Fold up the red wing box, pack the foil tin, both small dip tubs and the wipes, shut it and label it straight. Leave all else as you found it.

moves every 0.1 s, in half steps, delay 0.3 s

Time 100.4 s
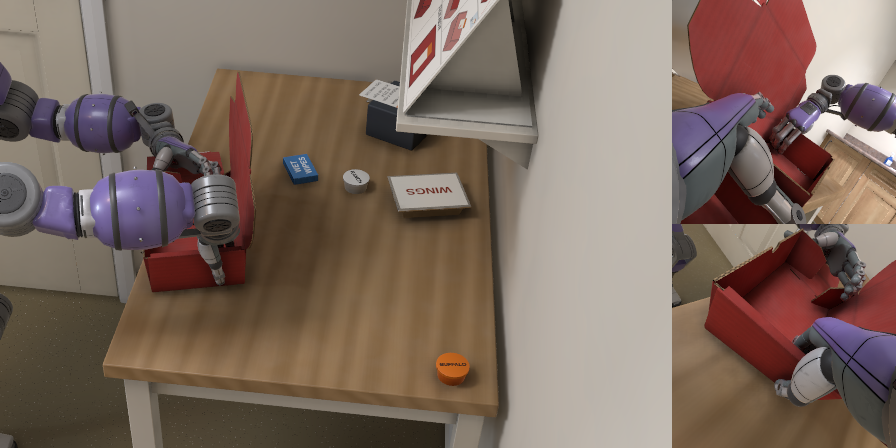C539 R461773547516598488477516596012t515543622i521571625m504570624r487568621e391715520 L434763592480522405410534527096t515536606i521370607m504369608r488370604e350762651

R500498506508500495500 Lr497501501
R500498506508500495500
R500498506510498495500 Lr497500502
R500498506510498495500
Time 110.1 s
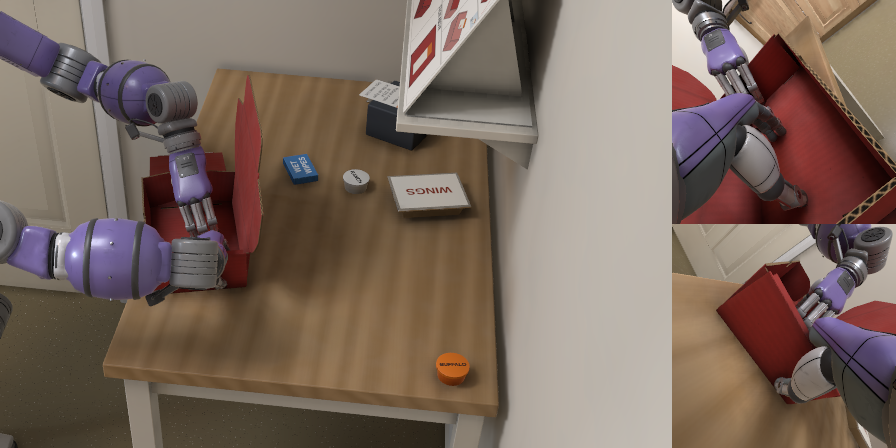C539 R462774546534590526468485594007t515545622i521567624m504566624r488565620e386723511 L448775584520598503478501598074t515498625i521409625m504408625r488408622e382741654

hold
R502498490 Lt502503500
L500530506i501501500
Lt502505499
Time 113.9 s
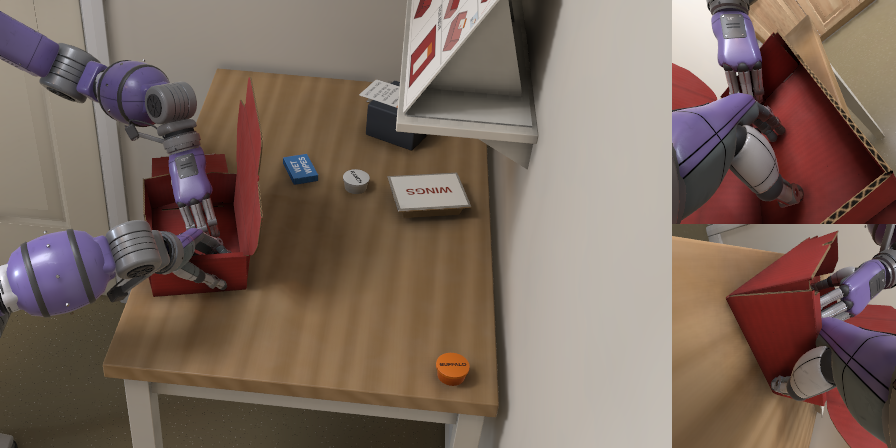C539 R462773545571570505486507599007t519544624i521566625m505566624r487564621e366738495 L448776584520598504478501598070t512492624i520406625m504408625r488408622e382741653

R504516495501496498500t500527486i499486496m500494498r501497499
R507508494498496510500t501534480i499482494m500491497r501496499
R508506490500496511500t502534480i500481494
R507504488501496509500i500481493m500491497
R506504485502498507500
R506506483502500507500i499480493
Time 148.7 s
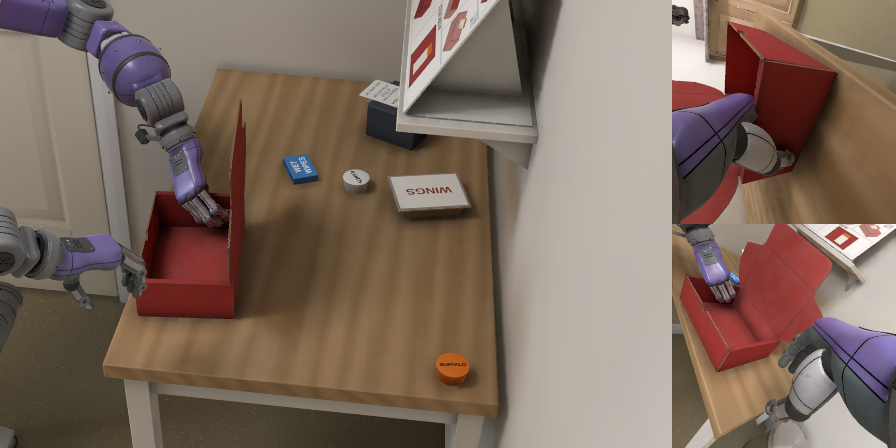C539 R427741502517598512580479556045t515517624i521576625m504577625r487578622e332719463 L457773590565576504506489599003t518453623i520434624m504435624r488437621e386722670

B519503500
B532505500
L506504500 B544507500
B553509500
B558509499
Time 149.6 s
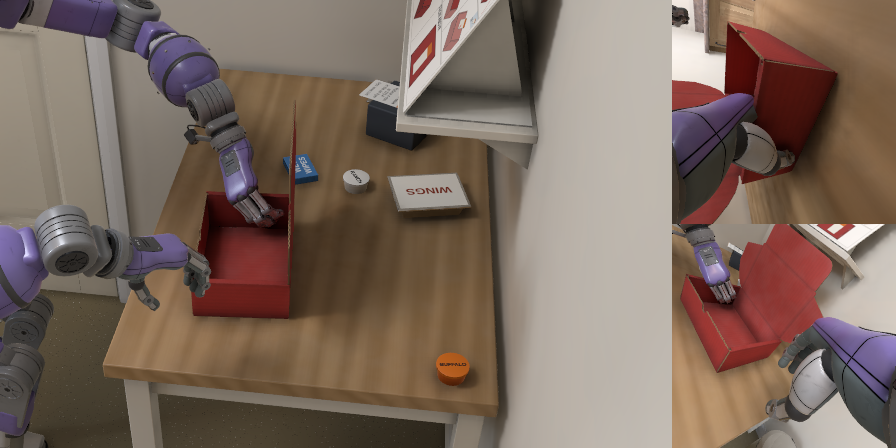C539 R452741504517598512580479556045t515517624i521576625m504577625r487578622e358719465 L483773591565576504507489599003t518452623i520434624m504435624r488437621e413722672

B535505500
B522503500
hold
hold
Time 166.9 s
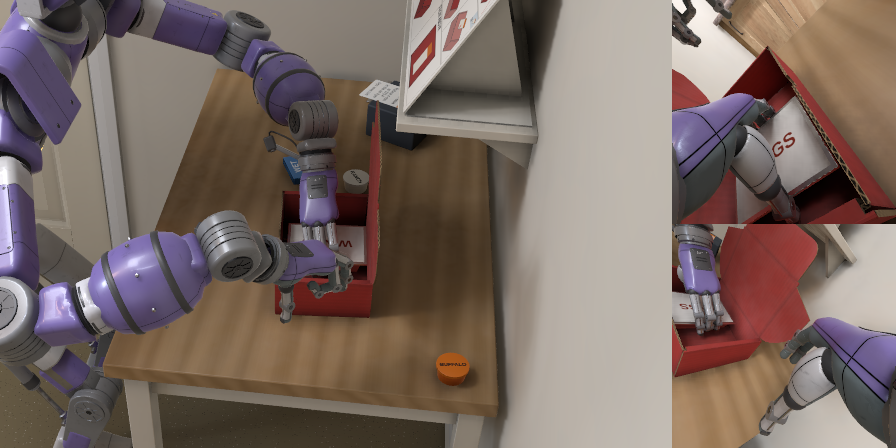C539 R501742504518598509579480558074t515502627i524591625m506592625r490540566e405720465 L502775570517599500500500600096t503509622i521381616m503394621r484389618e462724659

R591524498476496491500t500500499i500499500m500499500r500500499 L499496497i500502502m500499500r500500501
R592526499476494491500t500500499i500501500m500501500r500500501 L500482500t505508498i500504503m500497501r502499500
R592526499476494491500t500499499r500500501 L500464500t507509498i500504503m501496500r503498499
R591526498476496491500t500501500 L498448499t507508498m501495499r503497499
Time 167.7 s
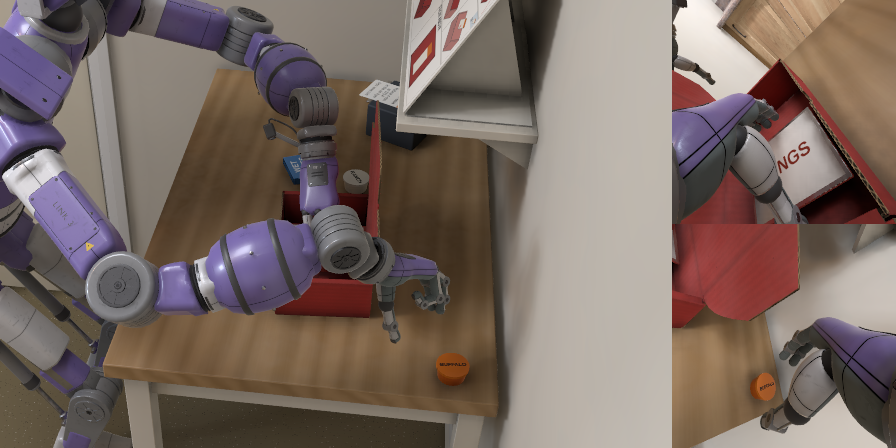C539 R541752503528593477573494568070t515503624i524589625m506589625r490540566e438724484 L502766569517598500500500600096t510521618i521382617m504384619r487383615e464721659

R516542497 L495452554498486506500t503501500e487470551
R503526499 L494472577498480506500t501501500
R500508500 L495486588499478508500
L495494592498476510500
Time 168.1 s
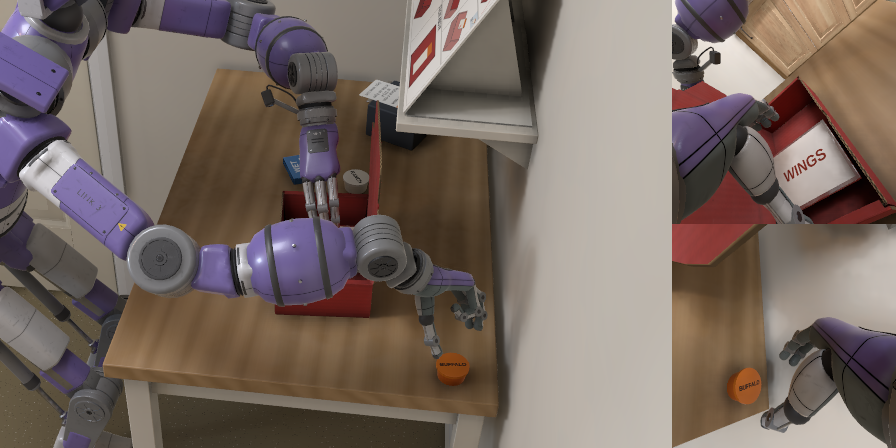C539 R554759502532589467571500570070t515504625i524589625m506589625r490540566e450721496 L501752574515599500496500600096t514523617i521382617m504383619r487381615e465715662

L496494590498476510500
L495494592498476510500
L495494592498476510500
L495494592499476508500
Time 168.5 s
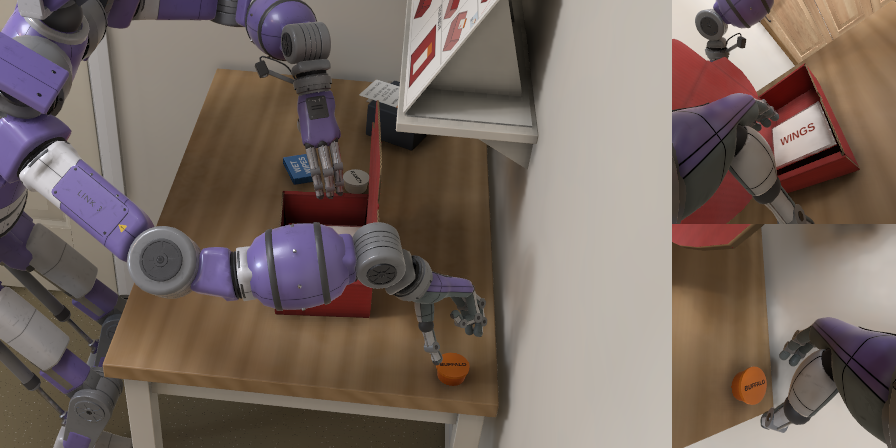C539 R554761502533588467571500570070t515504625i524589625m506589625r490540566e450722497 L500748593510600501479501598096t515524617i521382617m504382619r487381615e457711678

L497494587499478508500
L497496570499482508500e459474536
L499496549500488504500
L499498525499494502500
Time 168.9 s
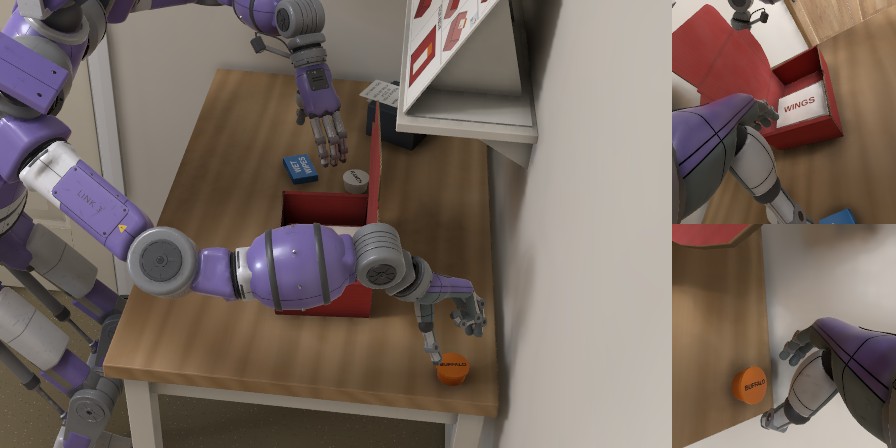C539 R554761502533588467571500570070t515504625i524589625m506589625r490540566e449722496 L498747613503600500461501592096t515524617i521382617m504382619r487381615e444707691

hold
hold
L501500498502500501500
hold
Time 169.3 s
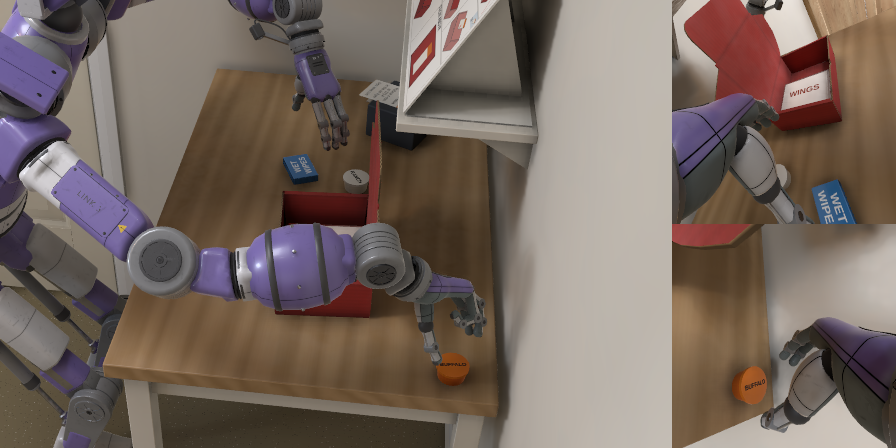C539 R554761502533588467571500570070t515504625i524589625m506589625r490540566e449722496 L498746622500600499454500589096t515524617i521382617m504382619r487381615e437703697

L500500500
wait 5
R501514498
R501530498
R498536499
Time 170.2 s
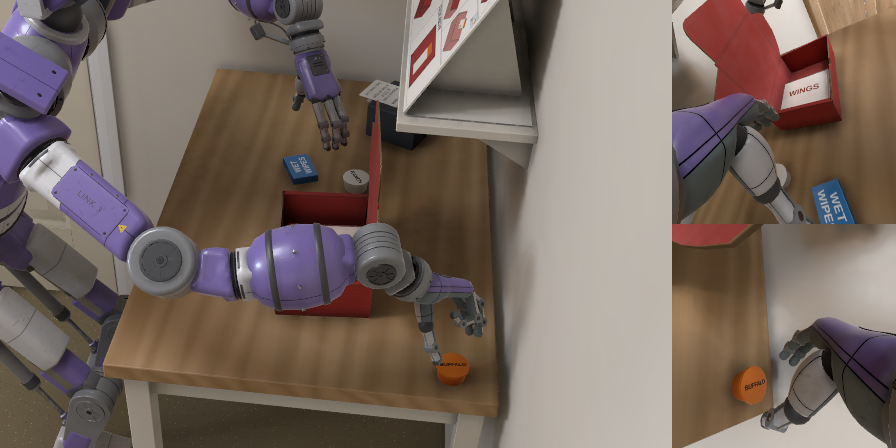C539 R554761502533588467571500570070t515504625i524589625m506589625r490540566e449722496 L498746622499600500454500589096t515524617i521382617m504382619r487381615e437703697

R498532499
R500530500
R500530500
R500530500
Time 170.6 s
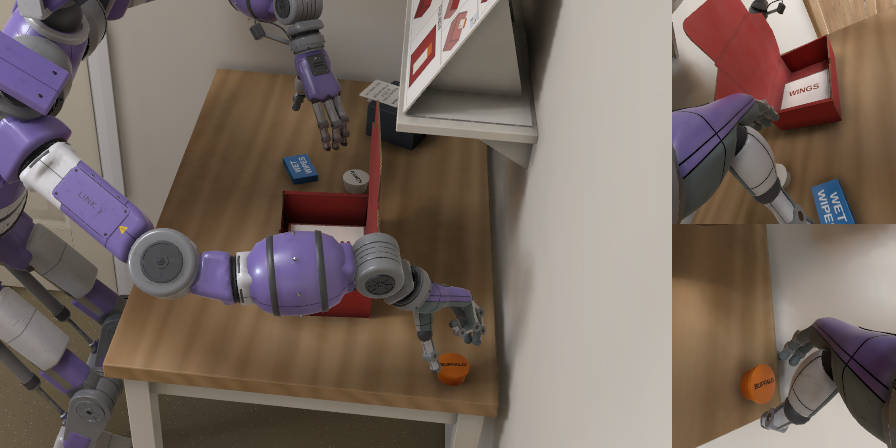C539 R554766502533588467571500570070t515504625i524589625m506589625r490540566e449724497 L498746622499600500454500589096t515524617i521382617m504382619r487381615e437703697

R500526500
R500514500
hold
hold
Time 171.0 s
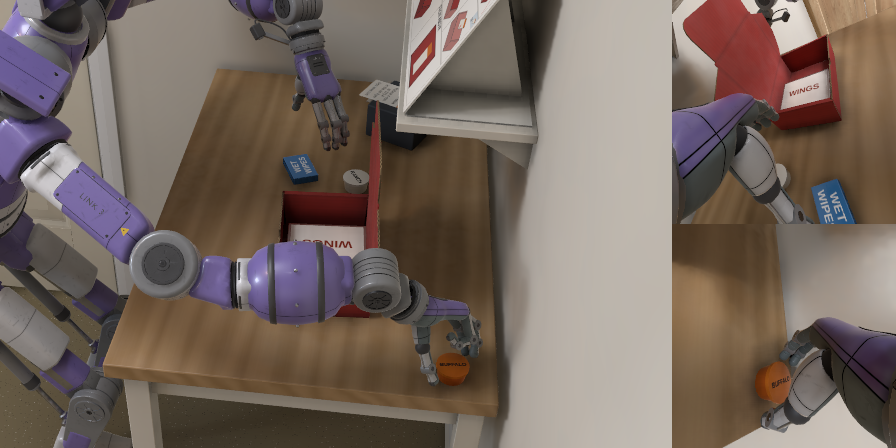C539 R554773502533588467571500570070t515504625i524589625m506589625r490540566e449726499 L498746622499600500454500589096t515524617i521382617m504382619r487381615e437703697

hold
Rt500505500i500494500m500494500
Rt500510500i500489500m500489500
Rt500511500i500488500m500488500
Rt500510500i500488500m500488500
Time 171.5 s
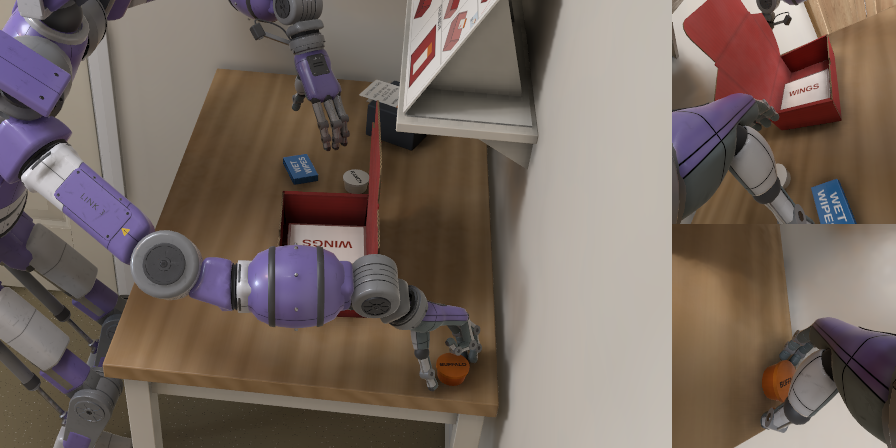C539 R554775502533588467571500570070t515504625i524589625m506589625r490540566e449726500 L498746622499600500454500589096t515524617i521382617m504382619r487381615e437703697

Rt500510500i500495500m500495500
Rt500501500i500495500m500501500
Rt500501499i500499499m500498499
Rt500505499i500497500m500494499r500500498
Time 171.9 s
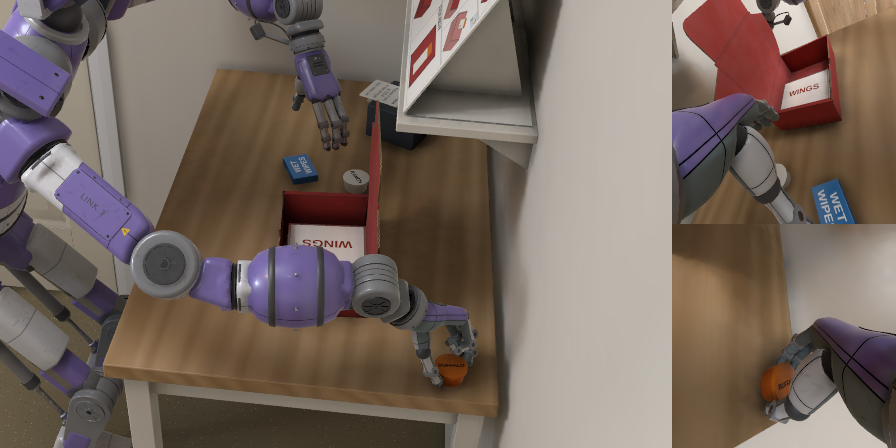C539 R554775502533588467571500570043t515516625i524574625m506575625r490540566e449726500 L498746622499600500454500589096t515524617i521382617m504382619r487381615e437703697

Rt501511498i499496499r500500497
Ri499495499r500500497
Rt501512499i499493499m500493499r500500497
Rr500500497
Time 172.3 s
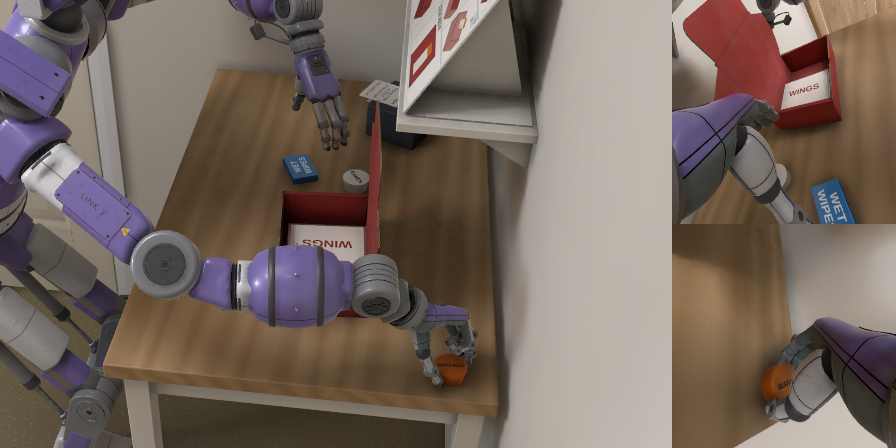C539 R554775502533588467571500570042t515516624i524573625m506574625r490540565e449726500 L498746622499600500454500589096t515524617i521382617m504382619r487381615e437703697

Rr500500497
Rt500512498i500494499r500500497
hold
R500488500r500501497
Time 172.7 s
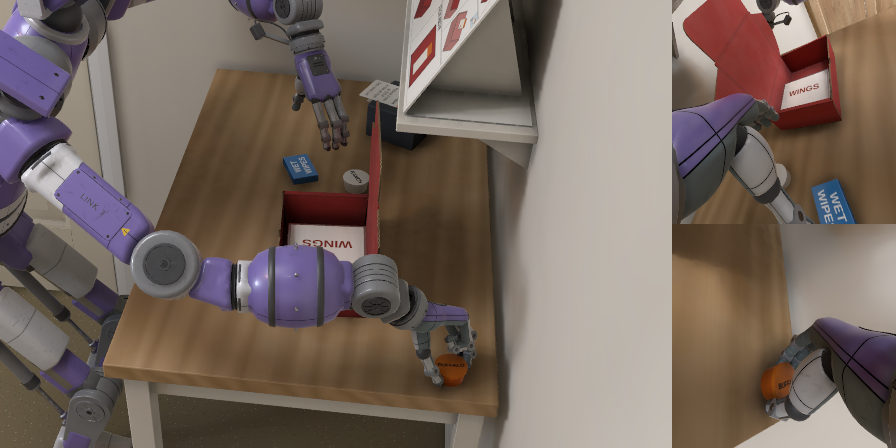C539 R554775502533588467571500570040t515517625i523572625m507573626r490540561e449726500 L498746622499600500454500589096t515524617i521382617m504382619r487381615e437703697

R500468500
R500446500
R498430499m499494498r500501499
R478430496
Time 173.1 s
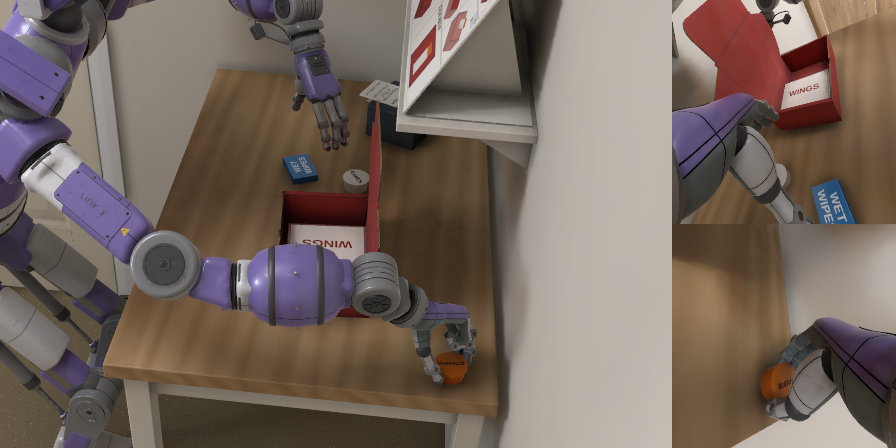C539 R554773502533588467571500570040t515518624i524572625m507573626r490541557e449726500 L498746622499600500454500589096t515524617i521382617m504382619r487381615e437703697

R446440490500502500500
R418460484500506500500e431510427
R400474482500506500500
R393482483501506503500
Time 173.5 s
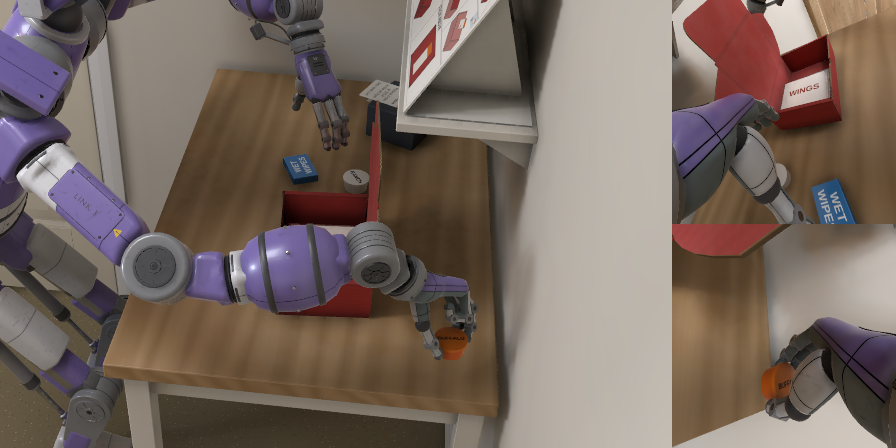C539 R551759501533588466572500570040t515518624i524572625m506573626r490542556e448723495 L498746622499600500454500589096t515524617i521382617m504382619r487381615e437703697

R392484485501506503500
R397484495502508501500
R401486514502508501500
R411486537499508502500
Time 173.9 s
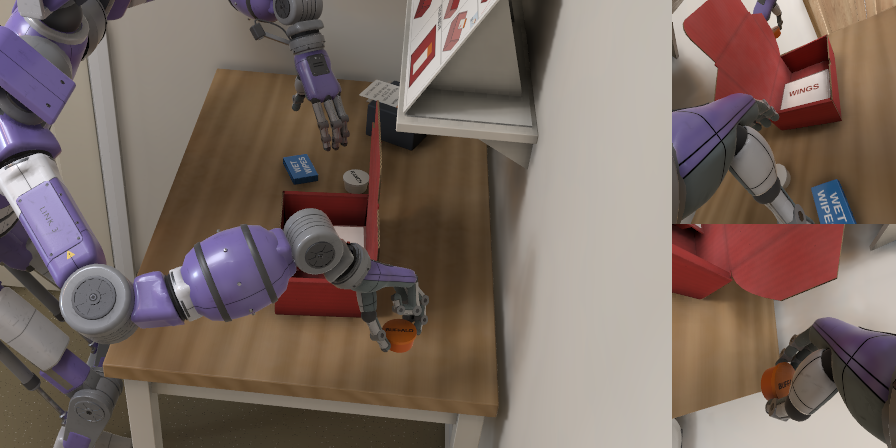C539 R529753497532588465575500566040t515518624i524572625m506573626r490542556e431725479 L498746622499600500454500589096t515524617i521382617m504382619r487381615e437703697

R430490561499508502500
R451494578501508503500
R471498587501508503500
R486498593500506500500
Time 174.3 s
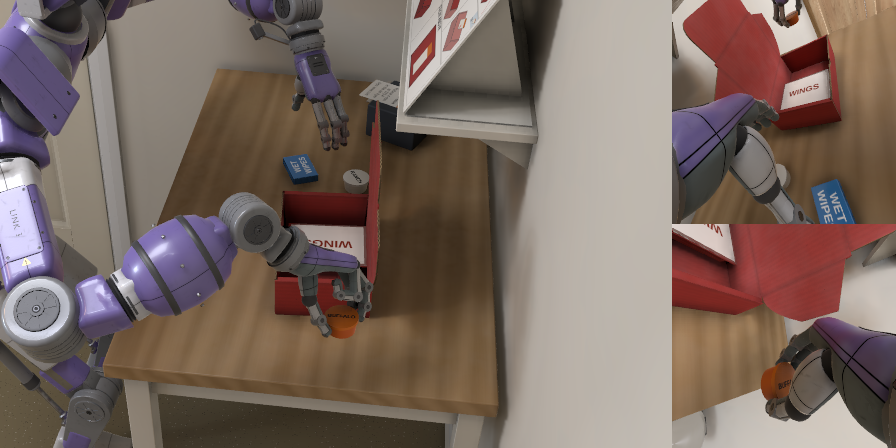C539 R509749502530588463579500562040t515518624i524572625m506573626r490542556e415724469 L498746622499600500454500589096t515524617i521382617m504382619r487381615e437703697

R494500594500506500500
R498500591
R500500592501504503500
R504504581500506500500
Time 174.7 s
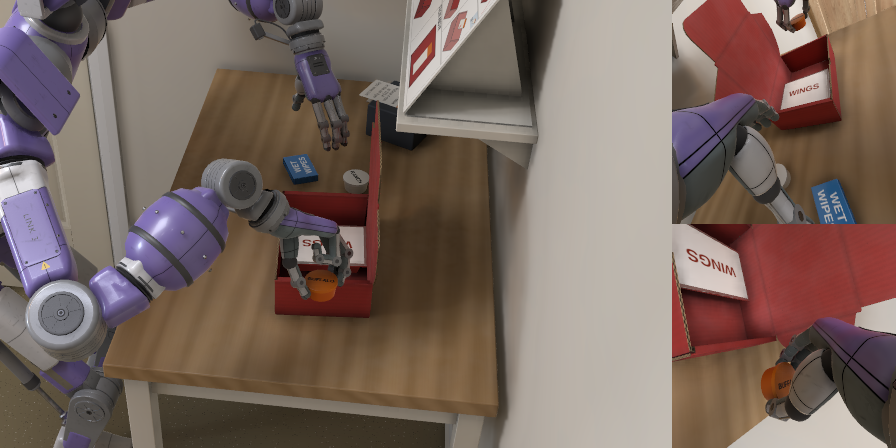C539 R503749521528588461582500558040t515518624i524572625m506573626r490542556e420729474 L498746622499600500454499589096t515524617i521382617m504382619r487381615e437703697

R513512567500504500500
R523520547
R529524519
R525520503
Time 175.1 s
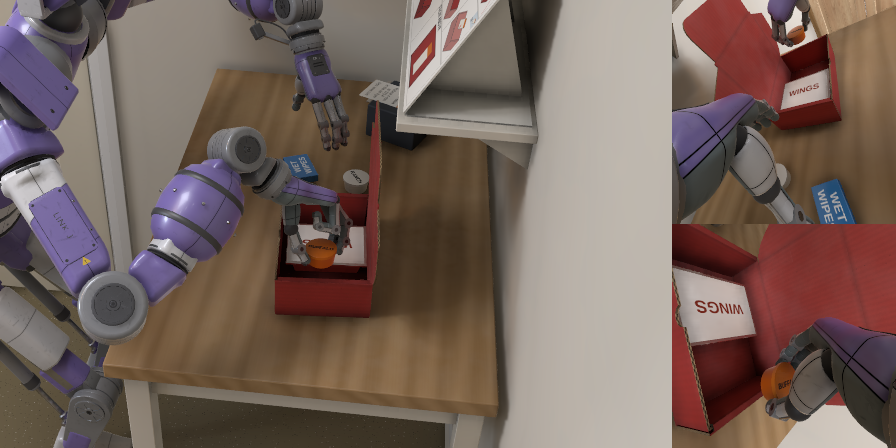C539 R503749540526588460584500554039t515518624i524572625m506573626r490542556e431736488 L498746622499600500454499589096t515524617i521382617m504382619r487381615e437703697

hold
hold
hold
R504520500
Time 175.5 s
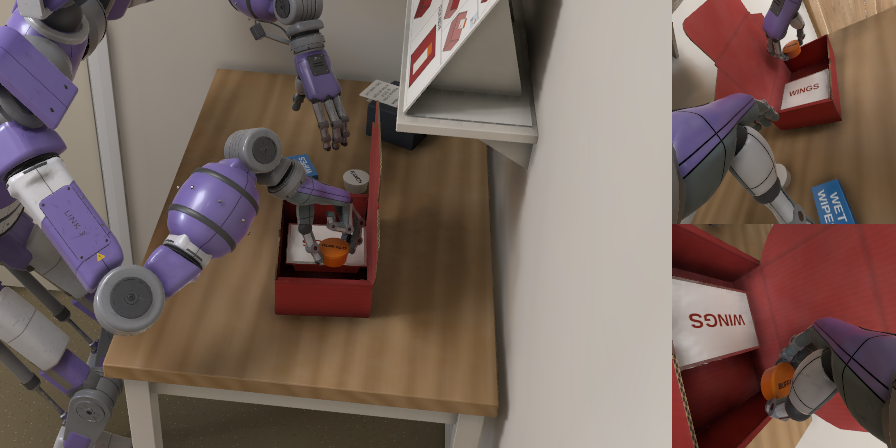C539 R508754544525588460584500554039t515518624i524572625m506573626r490542556e435738494 L498746622499600500454500589096t515524617i521382617m504382619r487381615e437703697

R508540501
R510550502
R508548501e489510500
R508548501e489510500
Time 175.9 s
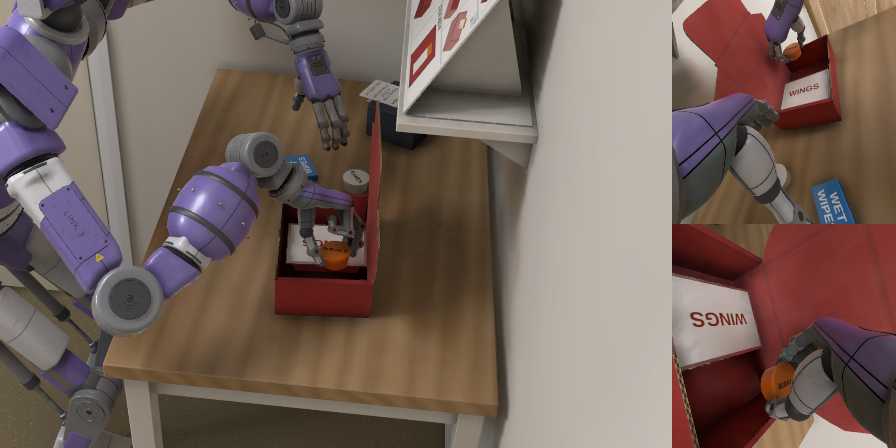C539 R509757544525588461584500554039t515518624i524572625m506573626r490542556e435739494 L498746622499600500454500589096t515524617i521382617m504382619r487381615e437703697

R507546498e489512502
R504536500e490510503
R502524501
R500522500
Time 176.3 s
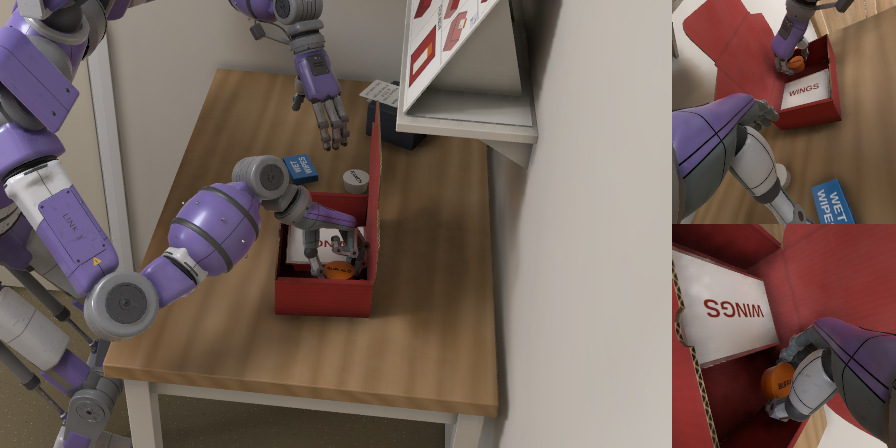C539 R511767544525588461584500554039t515518624i524572625m506573626r490542556e432741495 L498746622499600500454500589096t515524617i521382617m504382619r487381615e437703697

R500520500
hold
R500502500
R500500500500502500500
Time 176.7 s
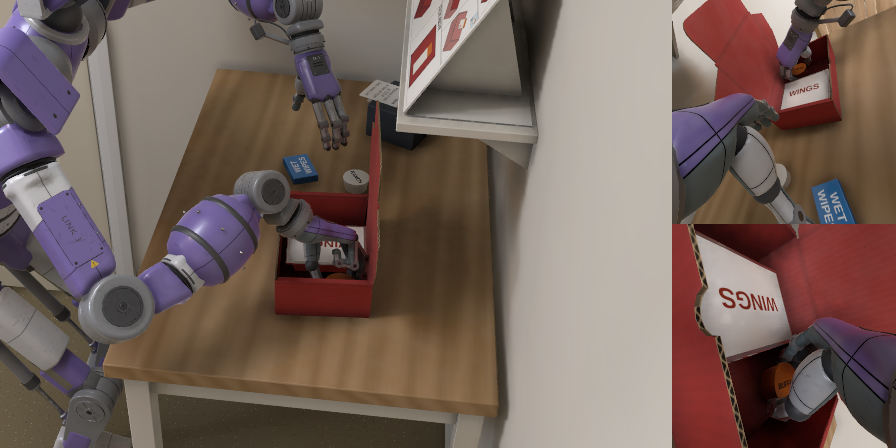C539 R511773544525588460584500554039t515518624i524572625m506573626r490542556e430743495 L498746622499600500454500589096t515524617i521382617m504382619r487381615e437703697

hold
hold
hold
Lt500499500i501502501r500502500
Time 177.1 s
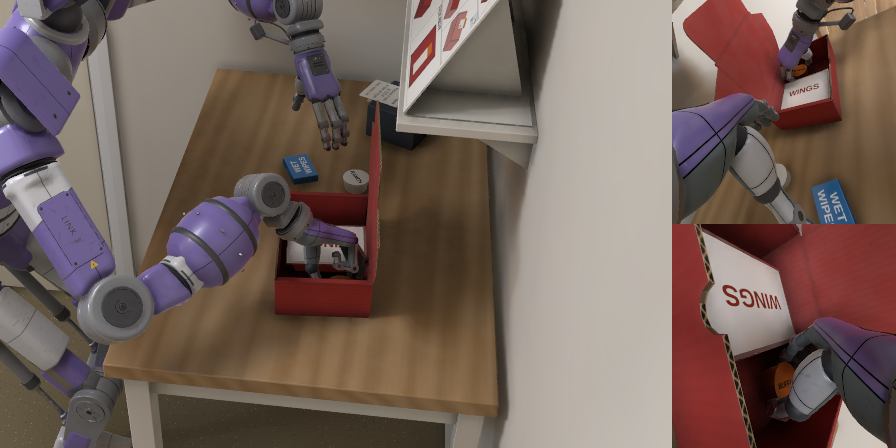C539 R511774544525588460584500554039t515518624i524572625m506573626r490542556e430744495 L498746622499600500454500589096t515524617i521382617m504382619r487381615e437703697

Lt500496503i502505504m501503502r500523504
Lt502492505i502511507m502507505r501561492
Lt502490506i502510506m502510506r502570463
Lt500492503m502508504r502546452
Lm501505502r502516464
hold
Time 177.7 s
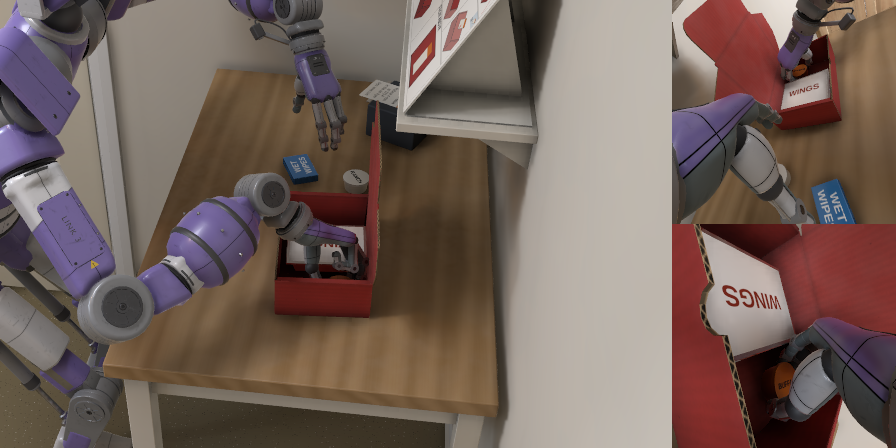C539 R511774544525588460584500553039t515518624i524572625m506573626r490542556e430744496 L498746622499600500454500589096t516518620i523390622m505387622r488430613e437703697

Lt499500500r500501494
Lr500500497
hold
hold
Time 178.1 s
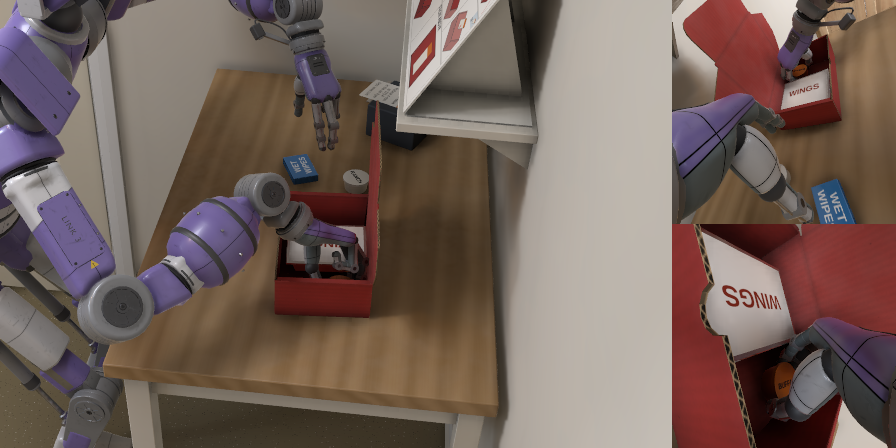C539 R511774544525588460584500553039t515518624i524572625m506573626r490542556e430744496 L498746622499600500454500589096t516512623i524394624m506394625r490460568e437703697

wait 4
Rt500508499i499496499m500496498r500501500 Lt500491502i500503501m500504500
Rt500502500i500499500m500499500r500501500 Lt500485502i500509501m500509500
Rt500499500i500501500m500501500r500499500 Lt500485501i500511501m500512500
Rt500499500i500501500m500501500r500499500 Lt500495500i500511500m500512500
Rt500499500i500502500m500502500 Lt500497500i500504500m500505500
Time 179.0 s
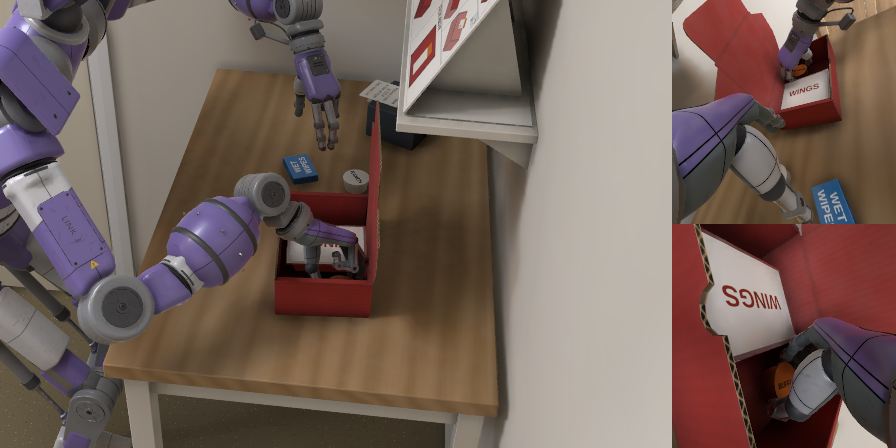C539 R511774544525588460584500553040t515517624i524572625m506573625r490542556e430744496 L498746622499600500454500589096t515510623i524395625m506395625r490460566e437703697

Rt500498500i500503500m500503500 Li500504500m500504500
Rt500495500i500507500m500508500r500500502 Lt500494500i499500500m500501500
Rm500508500r500499505 Lt500489500i500503500m500504500r500499498
Rt500499500m500506499r500498506 Lt500499500i500501500m500501500r500499500
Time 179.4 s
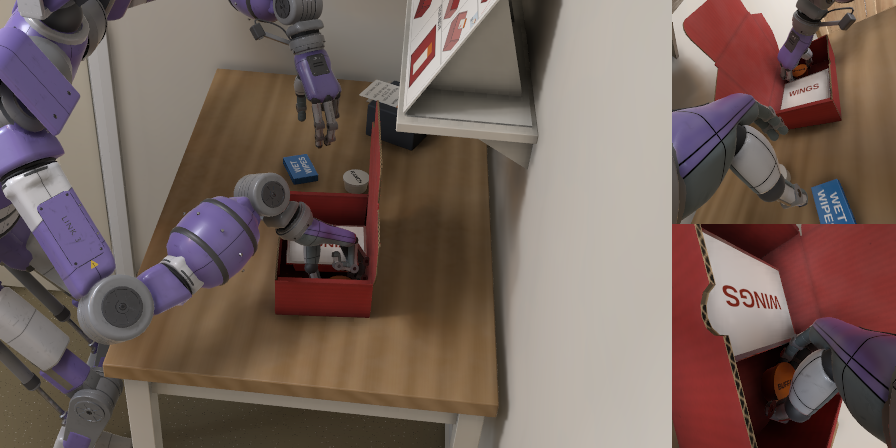C539 R511774544525588460584500554044t515515625i524573625m506574626r490542556e430744495 L498746622499600500454500589074t515498624i524408626m506409625r490460566e437703697

Ri500502500r500499506 Lt500504500r500500501
R500496500r500500505 L506500500t500506500
R500480500t500501500 L528500500500498500500
R497462501 L552504498
